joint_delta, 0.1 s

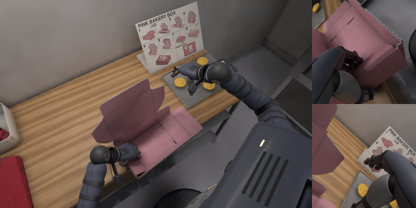R joints 39 45 -22 127 41 -94 35, 520 -230 1055, 17 2 -99, 98 13 17, 96, tips 15 -12 123, 20 104 125, 4 106 126, -13 107 121, -28 104 102. L joints 24 34 -38 108 67 -82 -47, 416 114 823, 0 7 -100, 2 100 7, 39, tips 15 -20 124, 20 -79 125, 4 -70 125, -13 -74 122, -27 -81 109. Torso joints 711. Base. Camera 132 154 1728, 45 -29 -84, -54 -84 0

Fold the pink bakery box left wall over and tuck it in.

R500500500501500500500500t500501500i500502500m500499500r500500500l500500500 L476510529497536523471478t503470491i500515498m500508497r500504499l500501500 B500500500
